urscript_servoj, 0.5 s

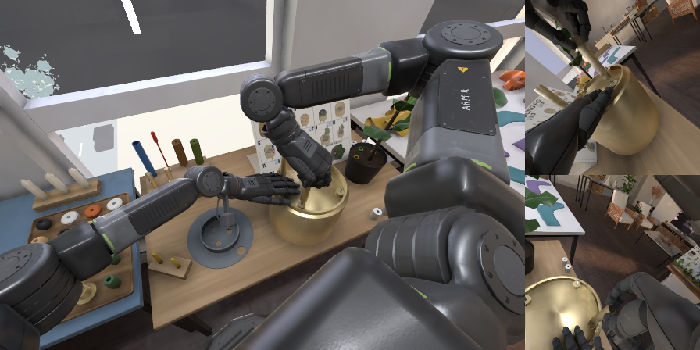R joints 117 63 -117 127 115 -114 -134, 253 -341 298, 6 -16 -99, -94 -34 0, 9, tips 15 35 123, 23 59 125, 6 60 125, -10 43 56, -22 42 51. L joints 70 -9 -95 69 105 -39 -45, 326 -280 139, -7 -23 -97, 29 93 -24, 29, tips 56 -104 75, 27 -143 97, 4 -153 102, -17 -145 98, -40 -123 85. Torso joints 314. Base. Head -38 48. Camera 67 -52 682, 51 -41 -76, -62 -79 1
servoj([2.0493, 1.1009, -2.0439, 2.2145, 2.0098, -1.9899, -2.3350]) # right
rq_move(230) # right
set_thumb([0.015, 0.035, 0.123]) # right
set_index([0.023, 0.059, 0.125]) # right
set_middle([0.006, 0.060, 0.125]) # right
set_ring([-0.010, 0.043, 0.056]) # right
set_little([-0.022, 0.042, 0.051]) # right
servoj([1.2215, -0.1630, -1.6511, 1.1970, 1.8241, -0.6796, -0.7936]) # left
rq_move(177) # left
set_thumb([0.056, -0.104, 0.075]) # left
set_index([0.027, -0.143, 0.097]) # left
set_middle([0.004, -0.153, 0.102]) # left
set_ring([-0.017, -0.145, 0.098]) # left
set_little([-0.040, -0.123, 0.085]) # left
set_torso([0.314])
set_base([0.000, 0.000, 0.0000])
set_head([-0.6629, 0.8372])

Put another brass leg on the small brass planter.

servoj([2.0495, 1.1025, -2.0439, 2.2137, 2.0089, -1.9909, -2.3372]) # right
rq_move(255) # right
set_thumb([0.017, 0.054, 0.116]) # right
set_index([0.021, 0.048, 0.121]) # right
set_middle([0.006, 0.050, 0.120]) # right
set_little([-0.021, 0.042, 0.051]) # right
servoj([1.1879, -0.1713, -1.6521, 1.1653, 1.8188, -0.6770, -0.8280]) # left
rq_move(178) # left
set_base([0.000, 0.000, -0.0002])
